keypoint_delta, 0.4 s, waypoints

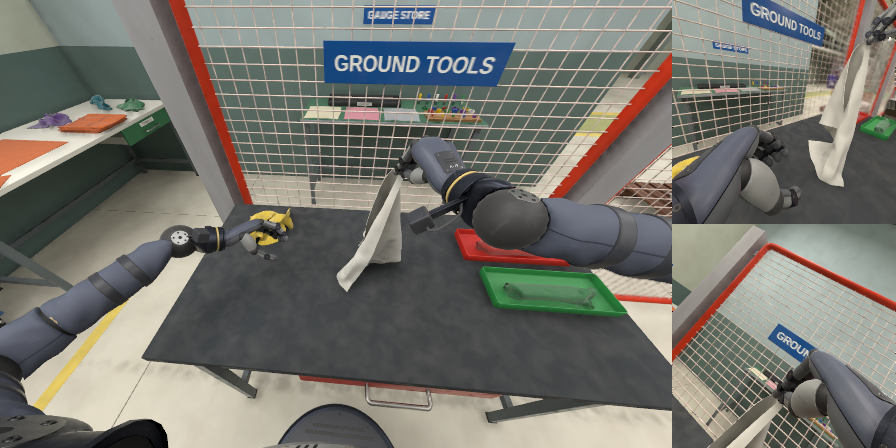R 130 244 396, -22 68 70, -19 -74 65, 0, tips 12 47 123, 21 46 124, 2 50 127, -12 47 122, -28 49 109. L -158 477 387, 72 68 -12, -39 25 -88, 44, tips 15 -17 124, 21 -77 126, 4 -77 125, -13 -77 121, -28 -79 109. Base. Head 5 45. Camera 1478, 0 71 71, 100 0 0

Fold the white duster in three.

R484497507539502505545503507t507530483i497483491m503487493r500500500l500500500 L501499501495503494500501502t500500500i500500500r500500500l500500500 B500500500
